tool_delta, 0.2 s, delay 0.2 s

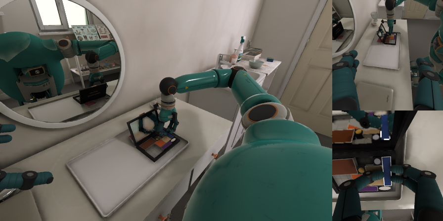R 22 468 552, 1 100 -1, 66 0 75, 11, tips 0 -15 129, 12 13 131, -12 13 131. L -240 211 187, 44 54 72, 82 8 -57, 126, tips 0 75 145, 12 -74 147, -12 -74 147. Base. Camera 1266, 2 52 85, 100 -4 0

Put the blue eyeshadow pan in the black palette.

R500500501500500500505t500497500i500503500m500503500
